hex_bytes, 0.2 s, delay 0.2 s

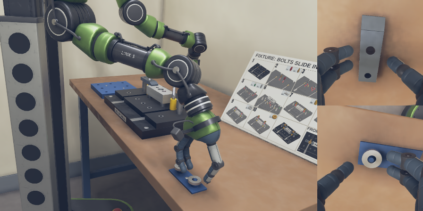R 109 366 588, 0 100 0, -67 0 74, 46, tips 0 -32 145, 12 31 147, -12 31 147. L 180 379 1430, 0 100 0, -22 0 98, 47, tips 0 33 145, 12 -31 146, -12 -31 146. Base. Camera 413, 2 33 94, 100 -5 0

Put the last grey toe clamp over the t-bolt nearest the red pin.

800800800800800800A31800800800800800800800800800803801829800800800B0A8007D77F780080F80080080F800800800800
